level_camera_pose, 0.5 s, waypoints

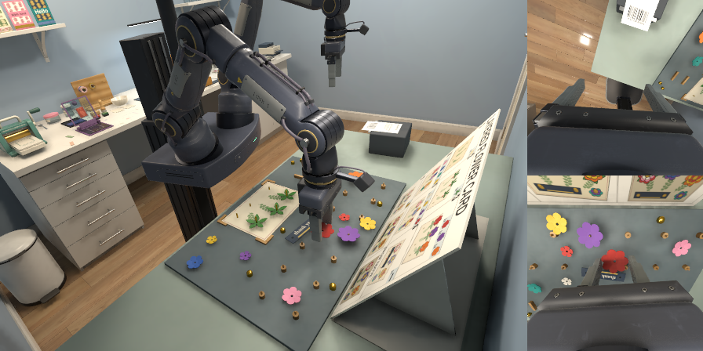R 70 453 487, 0 100 0, -53 0 -85, 49. L 211 293 1045, 0 100 0, -36 0 -93, 110. Base. Camera 522, -7 53 84, 99 13 0
R518613372500600500447500415049 L553573511500600500464500407110 B500500500

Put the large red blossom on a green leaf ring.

R503612413500600500471500404046
